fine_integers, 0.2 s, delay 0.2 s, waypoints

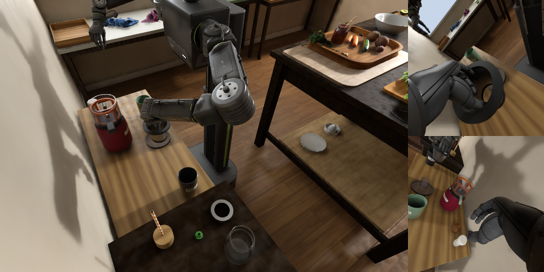R 372 -400 370, 8 11 -99, 57 81 14, 25, tips 12 21 104, 20 58 106, 5 58 105, -9 34 55, -19 34 49. L 329 175 241, -1 -2 -100, 18 98 -2, 33, tips 10 -8 105, 18 -71 105, 4 -38 98, -8 -34 55, -18 -33 50. Base. Camera 501 835 887, -35 -58 -73, -86 51 0
37173,-39959,36975,9334,29517,2063,2459,1231,2075,10430,2048,5802,10560,540,5787,10541,-864,3419,5534,-1852,3354,4926,32904,17489,24124,-2777,-31261,383,3330,973,-817,10538,1823,-7058,10525,408,-3758,9752,-838,-3372,5547,-1813,-3317,4987,0,0,0

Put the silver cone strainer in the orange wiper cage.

37123,-39978,36948,9295,29534,2012,2493,1236,2081,10516,2044,5797,10562,541,5781,10544,-868,3418,5477,-1742,3367,4814,36872,11239,34395,-2637,-31301,191,5052,812,329,10363,1827,-7882,10349,417,-3732,9729,-847,-3380,5473,-1796,-3326,4987,28,23,5
